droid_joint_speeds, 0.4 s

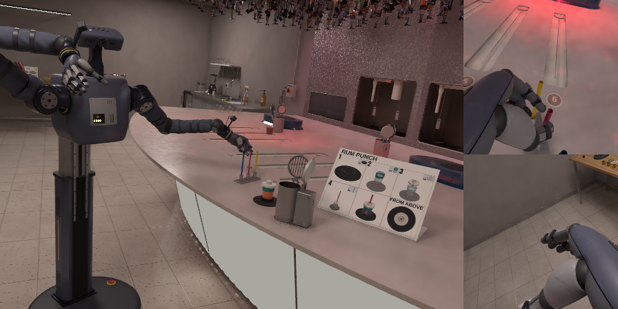R joints 2 124 40 137 -98 72 -27, 448 -236 487, 71 43 -56, 48 -87 -7, 96, tips 15 -12 123, 21 106 124, 4 106 125, -13 107 122, -28 104 102. L joints -39 50 49 107 28 -55 100, 398 680 147, 71 0 -71, -1 -100 0, 6, tips 16 -32 123, 16 -63 124, 7 -44 73, -10 -40 66, -21 -39 59. Torso joints 791. Base. Camera 1503 -870 584, -60 76 -23, 77 63 10

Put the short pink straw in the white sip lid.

[0.00, 0.00, 0.00, 0.00, 0.00, 0.00, 0.00, 0.00, 0.000, 0.000, 0.000, 0.000, 0.000, 0.000, 0.000, 0.000, 0.000, 0.000, 0.000, 0.000, 0.000, 0.000, 0.000, 0.03, 0.02, -0.06, -0.03, -0.03, 0.01, 0.03, 0.89, -0.001, -0.002, 0.000, -0.001, 0.000, 0.000, 0.002, 0.000, 0.001, 0.000, 0.000, -0.001, -0.002, 0.000, 0.001, 0.000, 0.000, 0.000, 0.000]
